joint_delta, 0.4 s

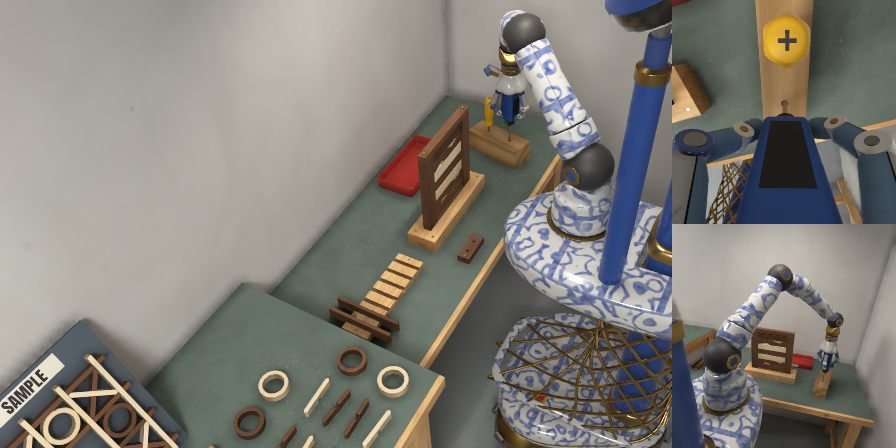R joints 25 42 -32 93 26 53 71, 404 -371 178, 0 -1 -100, -72 -69 1, 40, tips 0 -28 146, 26 16 146, -22 12 146. Torso joints 536. Base. Camera -239 1207 1395, 49 -53 -69, -82 -55 -15

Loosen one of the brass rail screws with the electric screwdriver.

R457403474497439586499485t500526488i469479481m530483481 B500500500
